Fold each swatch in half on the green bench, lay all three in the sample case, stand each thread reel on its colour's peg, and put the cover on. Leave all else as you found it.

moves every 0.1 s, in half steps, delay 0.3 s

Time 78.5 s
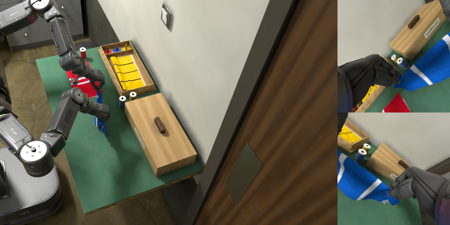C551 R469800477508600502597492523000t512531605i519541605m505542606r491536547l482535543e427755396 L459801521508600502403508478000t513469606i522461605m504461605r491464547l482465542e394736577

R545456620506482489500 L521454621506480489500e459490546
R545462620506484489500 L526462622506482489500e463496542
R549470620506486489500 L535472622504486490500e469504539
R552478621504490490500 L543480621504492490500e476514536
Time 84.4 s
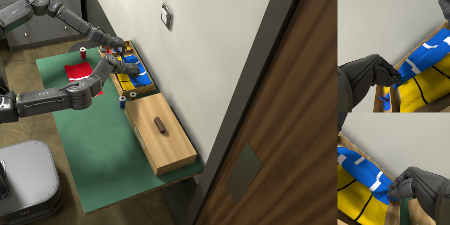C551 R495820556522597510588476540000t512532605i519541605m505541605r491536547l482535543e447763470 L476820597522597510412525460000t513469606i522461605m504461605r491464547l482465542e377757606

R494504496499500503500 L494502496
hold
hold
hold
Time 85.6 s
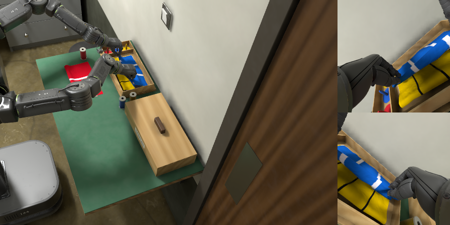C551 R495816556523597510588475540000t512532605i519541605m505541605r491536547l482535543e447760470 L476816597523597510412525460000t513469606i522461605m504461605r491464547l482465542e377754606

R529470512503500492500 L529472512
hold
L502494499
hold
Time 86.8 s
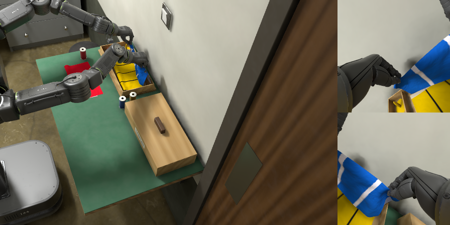C551 R508801562531594514586466539000t512532605i519541605m505541605r491536547l482535543e444757477 L489801603531594514415534461000t513469606i522461605m504461605r491464547l482465542e382752601

R514458507 L515458505
R523448512 L523448508e518484477
R526452511 L524452511e521486474
R518468507 L518468507
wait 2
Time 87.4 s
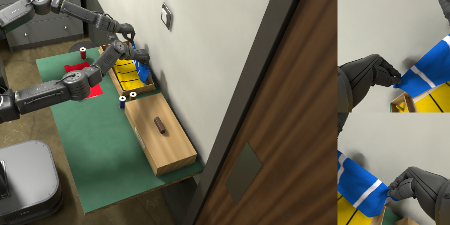C551 R511795564531594514586466539000t512532605i519541605m505541605r491536547l482535543e443755481 L492795604531594514414534461000t513469606i522461605m504461605r491464547l482465542e384749598

hold
hold
hold
hold
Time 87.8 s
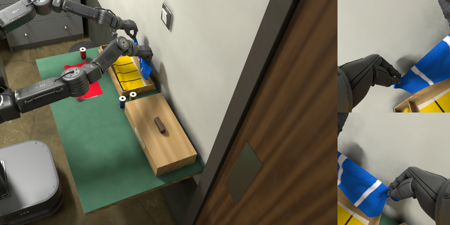C551 R513793565531594514586466539000t512532605i519541605m505541605r491536547l482535543e442755482 L494793605531594514414534461000t513469606i522461605m504461605r491464547l482465542e385749597

hold
hold
hold
hold
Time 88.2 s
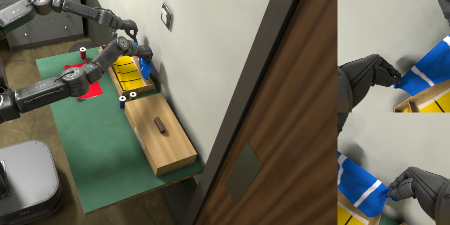C551 R513793565531594514586466539000t512532605i519541605m505541605r491536547l482535543e442755482 L494793605531594514415534461000t513469606i522461605m504461605r491464547l482465542e385749597

R502516499503498497500 L497516497
R504534500504498494500 L494534496
R502552499 L491550493
R491558493500500500500 L483554490
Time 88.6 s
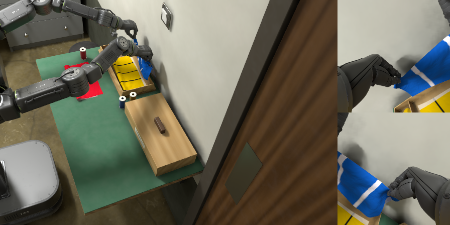C551 R513793565531594514585466539000t512532605i519541605m505541605r491536547l482535543e442755482 L494793605531594514415534461000t513469606i522461605m504461605r491464547l482465542e385749597

R469556483498500505500 L466552482497502503500
R446550471497500508500 L448550474496502506500
R431548466496500510500 L437548470496500506500e472504527
R429548465494500511500 L437550468497500508500
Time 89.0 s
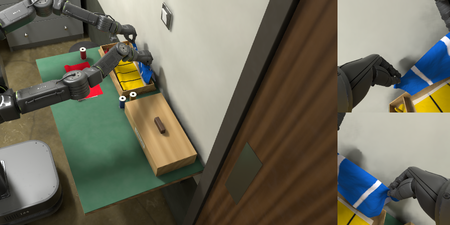C551 R513801565533593515585464539000t512532605i519541605m505541605r491536547l482535543e442759482 L492801604531594514414534461000t513469606i522461605m504461605r491464547l482465542e385752598

R434552467495500513500 L440554471495500509500
R438556467495500513500 L445558473496500510500
R442560470494500511500 L449562476496500510500
R445560473493500509500 L453560476496500510500
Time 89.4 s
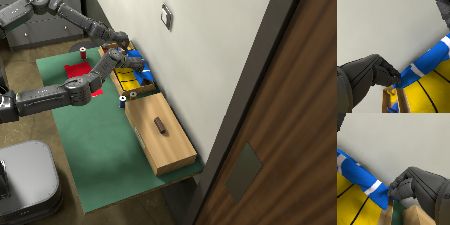C551 R500811559527595513587470540000t512532605i519541605m505541605r491536547l482535543e446760472 L481811599527596512413529460000t513469606i522461605m504461605r491464547l482465542e379753604

R453556476495500509500 L458556479495500509500
R464546481497500508500 L467544484496500506500e497512503
R477530486e503510497 L480528489e502506499
Re499500503 Le502504499
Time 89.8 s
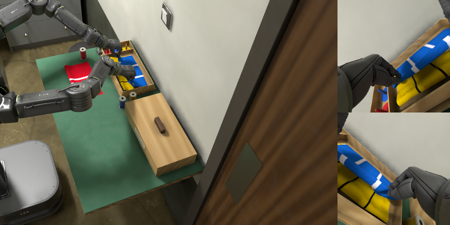C551 R491822555521597510588477541000t512532605i519541605m505541605r491536547l482535543e447763468 L473822595521597509411523460000t513469606i522461605m504461605r491464547l482465542e376757607

R495502498 L497502497
L497500499501500502500
hold
hold
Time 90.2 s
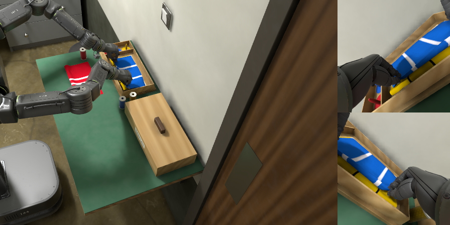C551 R488826553519598509589479541000t512532605i519541605m505541605r491536547l482535543e448763468 L470826594520598508411521459000t513469606i522461605m504461605r491464547l482465542e376758608

hold
Rt502518493i499493497m500494496 L497496499t501480492i496506497m501505496r500500501l500500501
R499492498t501505497i501505500m501505499r500499502l501499503 L497492499t500494497i499496501m501493500r500500503l500500502
R499474498499500503500t500489499i502518501m500514500r500499506l501498506 L499474498499500503500t500511499i500483502m501481501r500502506l501502506
R497454497496500506500t500484499i501521501m500517500r500499507l500499505 L494454496498500505500t499517499i500481501m500477501r500502507l500502504
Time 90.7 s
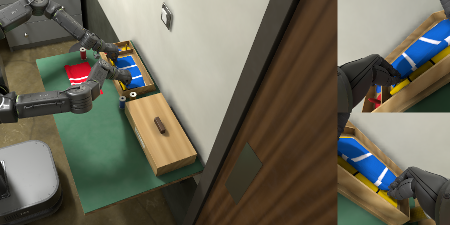C551 R488826553519598509589479541000t512532605i519541605m505541605r491536547l482535543e447763468 L470826594519598509411521459000t513469606i522461605m504461605r491464547l482465542e376758608

R469448489495500509500t500482500i500518499m499518500r500499505 L467448488497500508500t500519500i499480500m500480500
R436454477495500509500t500490500i499511498m500511500l500500501 L433454476495500509500t500511500i499487499m500490500r500501503l500500501e458460520
R400474464496500510500i500505499r500500502l500500501 L400474464496500510500t500504500i499493499m500497500l501500501e443468529
R380490458494502511500i500502500 L377490457494502511500r500500501e433478533
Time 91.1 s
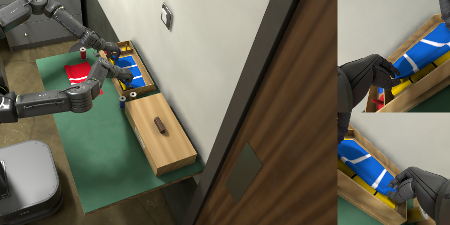C551 R488821553517598508589481541022t513521604i520556606m505555605r491534553l482533548e447759467 L470821594517598508411519459022t513479605i521446606m505442606r492466553l482467547e374754608

R368502454494502511500l500500501e498470481 L369504452495502513500l500500501e432488533
R363512454494502511500e493450499 L365514453495502513500t500499500l500500502e432498529
R364518451494500511500e487442510 L365520453495500513500e434504528
R365524453494500511500e480436526 L367524452494500511500e437510525
